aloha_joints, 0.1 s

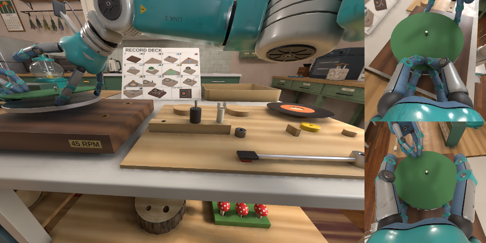R joints 87 9 -61 67 -104 41 -44, 528 224 134, 26 79 -55, 55 -59 -59, 126, tips 0 -73 123, 73 0 123, 0 71 124, -74 0 123. L joints 42 53 -4 70 -73 95 -113, 538 352 102, 14 -84 -53, -65 -48 59, 8, tips 0 9 123, 11 0 124, 0 -13 125, -12 0 124. Torso joints 349. Base. Head -8 23. Camera 170 -13 155, 91 -13 -40, -15 -99 0
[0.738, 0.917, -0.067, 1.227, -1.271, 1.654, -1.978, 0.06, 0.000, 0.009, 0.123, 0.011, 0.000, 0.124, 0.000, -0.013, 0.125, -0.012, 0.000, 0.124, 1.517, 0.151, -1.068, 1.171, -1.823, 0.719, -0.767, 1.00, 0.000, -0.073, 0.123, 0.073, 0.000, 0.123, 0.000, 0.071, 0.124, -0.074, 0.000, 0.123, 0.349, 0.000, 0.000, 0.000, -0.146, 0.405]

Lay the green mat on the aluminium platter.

[0.738, 0.915, -0.072, 1.231, -1.278, 1.648, -1.976, 0.00, 0.000, 0.008, 0.122, 0.007, 0.000, 0.122, 0.000, -0.007, 0.122, -0.008, 0.000, 0.122, 1.515, 0.156, -1.068, 1.177, -1.823, 0.720, -0.768, 1.00, 0.000, -0.073, 0.123, 0.073, 0.000, 0.123, 0.000, 0.069, 0.125, -0.074, 0.000, 0.122, 0.349, 0.000, 0.000, 0.000, -0.145, 0.405]
